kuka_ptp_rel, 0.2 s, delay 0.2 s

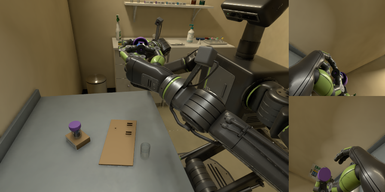R joints 55 26 -33 135 30 -56 133, 422 19 1134, 11 97 20, 99 -12 -1, 58, tips 15 10 124, 24 84 125, 6 84 125, -10 41 66, -21 39 60. L joints 86 71 -68 124 142 -5 56, 429 104 1156, -9 -96 25, -100 9 -1, 8, tips 19 -31 106, 19 -62 108, 6 -45 63, -10 -43 56, -22 -42 51. Torso joints 256. Base. Camera 500 518 1272, -18 -83 -53, -98 18 5

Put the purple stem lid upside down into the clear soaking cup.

R: PTP_REL {A1 4.42, A2 -0.65, A3 -1.14, A4 -2.34, A5 4.32, A6 -1.38, A7 -1.76}
R: GRIP(56.0)
L: PTP_REL {A1 0.15, A2 -0.01, A3 -0.15, A4 0.02, A5 -0.03, A6 0.05, A7 0.05}
L: GRIP(0.0)
